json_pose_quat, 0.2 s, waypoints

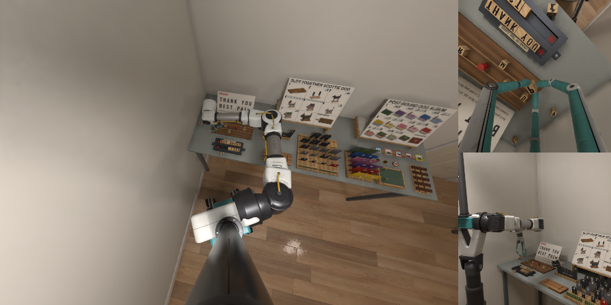R 632 -106 102, 6 -6 -100, 33 94 -4, 19, tips 0 -17 199, 9 6 198, -16 11 200. Base. Camera 32 -24 1145, 34 -11 -93, -31 -95 0
{"arm": {"position": [0.632, -0.106, 0.102], "rotation": [0.035, 0.166, 0.985, -0.025], "gripper": 0.019, "thumb": [0.000, -0.017, 0.199], "index": [0.009, 0.006, 0.198], "middle": [-0.016, 0.011, 0.200]}, "base": [0.000, 0.000, 0.000]}

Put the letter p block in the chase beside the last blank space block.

{"arm": {"position": [0.572, -0.119, 0.100], "rotation": [0.015, 0.386, 0.921, -0.056], "gripper": 0.004, "thumb": [0.000, -0.011, 0.198], "index": [0.009, 0.005, 0.198], "middle": [-0.011, 0.002, 0.198]}}
